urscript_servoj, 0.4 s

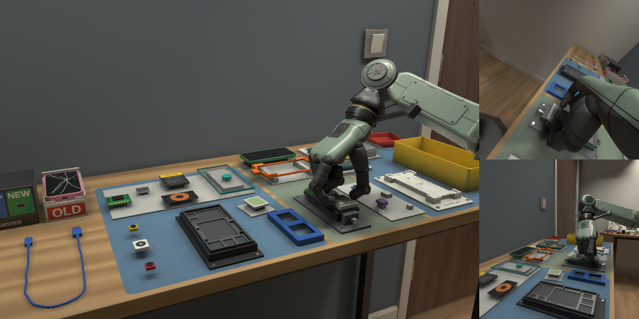R joints -66 1 106 39 -101 -60, 101 384 37, -11 -14 -98, -76 65 0, 20, tips 23 28 129, 23 83 131, 8 53 78, -13 50 70. Torso joints 736. Base. Camera -693 214 408, 85 42 -33, 44 -90 -1
servoj([-1.1596, 0.0167, 1.8586, 0.6777, -1.7696, -1.0396])
rq_move(210)
set_thumb([0.023, 0.028, 0.129])
set_index([0.023, 0.083, 0.131])
set_middle([0.008, 0.053, 0.078])
set_ring([-0.013, 0.050, 0.070])
set_torso([0.736])
set_base([0.000, 0.000, 0.0000])

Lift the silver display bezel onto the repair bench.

servoj([-1.1595, 0.0166, 1.8613, 0.6783, -1.7708, -1.0382])
rq_move(194)
set_thumb([0.022, 0.023, 0.129])
set_index([0.022, 0.089, 0.131])
set_middle([0.008, 0.053, 0.085])
set_ring([-0.013, 0.049, 0.077])
set_base([0.000, 0.000, -0.0004])
